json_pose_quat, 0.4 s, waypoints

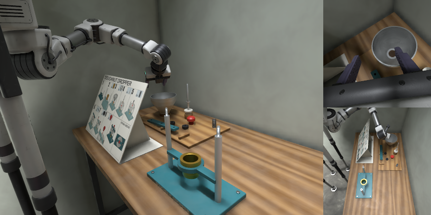R 726 -75 203, 45 59 -67, 80 -60 0, 74. Base. Camera -11 -739 399, 72 62 -31, 63 -77 -8
{"arm": {"position": [0.726, -0.075, 0.203], "rotation": [0.180, -0.819, -0.406, -0.362], "gripper": 0.074}, "base": [0.000, 0.000, 0.000]}

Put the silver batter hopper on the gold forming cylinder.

{"arm": {"position": [0.740, -0.037, 0.168], "rotation": [0.216, -0.774, -0.488, -0.341]}}
